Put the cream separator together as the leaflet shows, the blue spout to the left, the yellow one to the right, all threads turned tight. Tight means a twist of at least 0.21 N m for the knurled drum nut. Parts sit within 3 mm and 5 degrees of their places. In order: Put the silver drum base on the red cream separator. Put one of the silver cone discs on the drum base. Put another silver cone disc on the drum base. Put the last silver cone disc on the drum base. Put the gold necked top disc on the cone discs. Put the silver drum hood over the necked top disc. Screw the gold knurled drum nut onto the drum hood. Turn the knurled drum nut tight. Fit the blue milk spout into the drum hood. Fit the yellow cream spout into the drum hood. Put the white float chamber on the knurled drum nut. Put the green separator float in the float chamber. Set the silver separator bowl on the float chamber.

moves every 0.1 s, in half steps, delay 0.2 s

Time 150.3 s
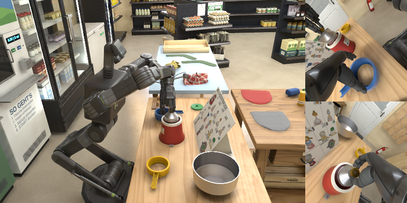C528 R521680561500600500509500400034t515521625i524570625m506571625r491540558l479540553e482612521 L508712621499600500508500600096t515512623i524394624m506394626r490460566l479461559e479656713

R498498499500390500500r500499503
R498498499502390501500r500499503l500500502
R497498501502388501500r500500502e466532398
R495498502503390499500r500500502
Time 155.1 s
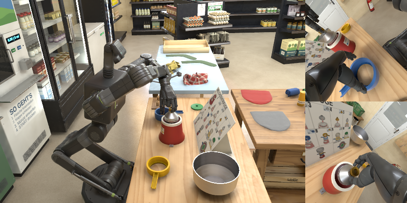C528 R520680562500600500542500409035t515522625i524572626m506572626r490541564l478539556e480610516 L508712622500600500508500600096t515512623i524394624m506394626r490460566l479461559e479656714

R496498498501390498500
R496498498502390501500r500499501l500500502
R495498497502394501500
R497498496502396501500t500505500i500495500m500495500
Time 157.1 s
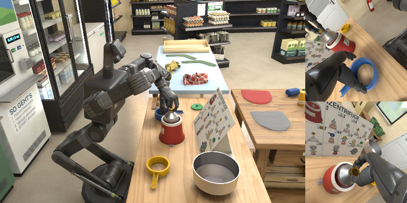C528 R520680562499600500567501426024t515527624i524566625m506567626r490540559l479540553e479613508 L508712621500600500508500600096t515512623i524394624m506394626r490460566l479461559e479655713

R498498499500608500500e536544544
R499498497500610500500
R497498496500608500500m499490496r500502499e518524530
R496498498498608499500e506508523
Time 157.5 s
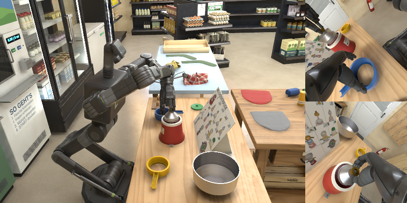C528 R520680562500600500491500400024t515528624i524566625m507568626r490541557l478541551e485616522 L508712621500600500508500600096t515512623i524394624m506394626r490460566l479461559e479655713

R496496498500608500500
R498498499501610498500e513534475
R496498498500602500500t501513497i499494499m500493498
R496498498500568500500t500504499i499498499m500497499
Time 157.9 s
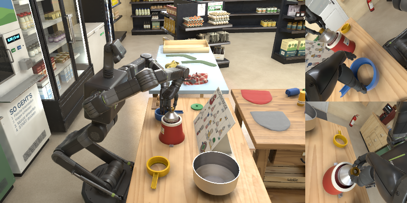C528 R520680562500600500421500438024t516528624i524566625m506567625r490543556l478542551e487620525 L508712621500600500508500600096t515512623i524394624m506394626r490460566l479461559e479656713

R498498499500522500500t500499500i500501500m500501500
R497498501501462498500t500499500i500501500m500501500
R497498501503414499500t500499500i500502500m500502500e497480539
R497498501500392500500t500498500i500502500m500502500e490468540
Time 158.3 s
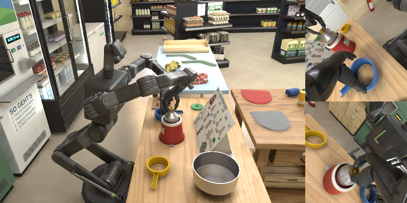C528 R520680562500600499401500484026t516526624i524567625m506568626r490543556l478542551e488624520 L508712621500600500508500600096t515512623i524394624m506394626r490460566l479461559e479656714

R496498498498386499500t500496500i500504500m500504500
R496500498500386500500e495492493
R497498496500390500500m500501500r500499501l500500501
R498496499500390500500t499499500r500498504e479470475
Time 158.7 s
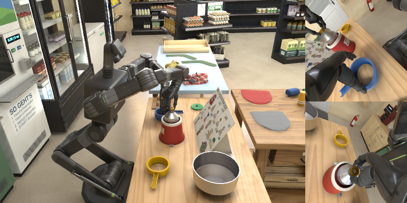C528 R520681562500600500437500422031t516524625i525570626m506571626r490543556l478542551e487619525 L508712622500600500508500600096t515512623i524394624m506394626r490460566l479461559e479655714

R497494501501390498500i499500500r500499503l501498505e462442478
R496498500500390500500r500498506l500499504
R495498497500388500500r500499505e468478436
R496500498500390500500r500500504l500500502e477506415
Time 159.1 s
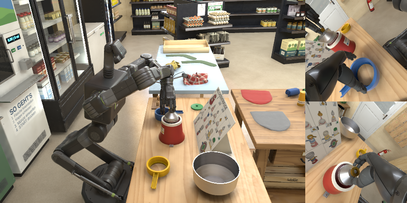C528 R520681562500600501515501401035t515522625i524572626m506572626r490541559l478541553e482612520 L508712621500600500508500600096t515512623i524394624m506394626r490460566l479461559e479656713

R497498496500390500500r500500502
R496498498502388501500r500500502l500500502
R496498498503390499500l500500502
R496498498501390498500r500500502
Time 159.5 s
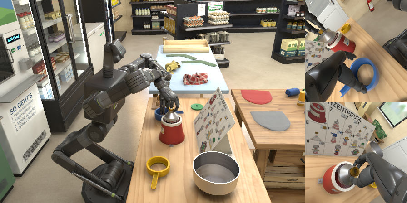C528 R520681562499600500584501446035t515522625i524572626m506572626r490541564l478540557e476612502 L508712621500600500508500600096t515512623i524394624m506394626r490460566l479461559e479655713

R497498496500394500500t500503500i500497500m501497500l501499502e464554413
R497498496502402501500t500505500i500494500m501494500l501499501
R499498497502408501500t500505500
R499498497503430499500t500505500i500494500m500499500
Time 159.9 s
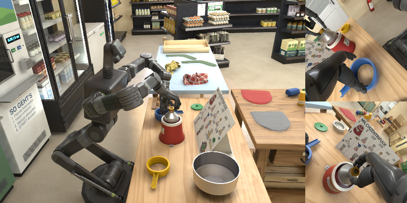C528 R519681562499600499597501524034t515522625i524572626m506571626r490540566l478540559e469622482 L508712621500600500508500600096t515512623i524394624m506394626r490460566l479461559e479655714

R498498499503466499500t499500500i500498500m500498499
R498498499502494501500t500506498i500496499m499495498r500500499l500500499
Rt500513496i499494498m499492497r500500497l500500497e497492501
Rt501519495i499491497m499490497
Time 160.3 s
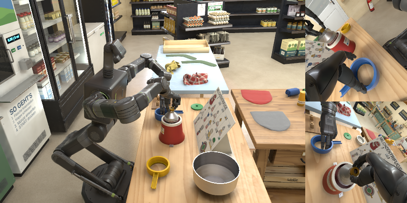C528 R520681562500600500574500567027t516526625i524567626m507568626r490540566l479539560e467631475 L508712621500600500508500600096t515512623i524394624m506394626r490460566l479461559e479656714

Rm500491497r500500497
Rr500500497l501501498
Rt501517495r500500497l501501498
R496498498500514500500t502523493i498489497m500488496r500500497l501501498
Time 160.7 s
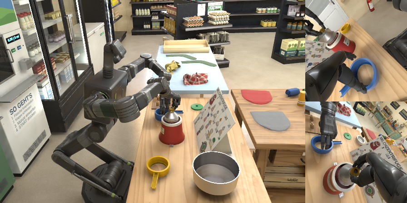C528 R520681562499600500575500567024t515527624i524566625m506567625r490540563l479539557e467630475 L508712621500600500508500600096t515512623i524394624m506394626r490460566l479461559e479656714

R496498498500548500500t503530489i498486495m499485494r500500497l500500498
R496498498500576500500i498485495l500500498
R497498501498592499500t503531488m499483493r500501497l500500498e526458553
R497498501498602499500i497485495l500501498
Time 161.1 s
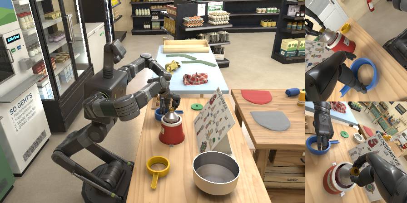C528 R520681562499600500584501554023t515528624i524565625m506567625r490540560l479540554e467627476 L508712621500600500508500600096t515512623i524394624m506394626r490460566l479461559e479656714

R500498500500606500500
R498498499500608500500e538454599
R498496499500612500500r499501499l500501499
R498496499499610502500
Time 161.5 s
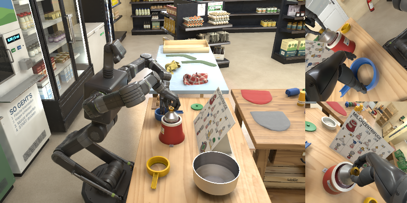C528 R520681562500600501599501485023t515528624i524565625m506567625r491541557l479541552e473618490 L508712621500600500508500600096t515512623i524394624m506394626r490460566l479461559e479656714

R498498499499610502500e531490596
R498498499498610499500e520488590
R498496499498608499500e516494581
R498496499500608500500e533538549
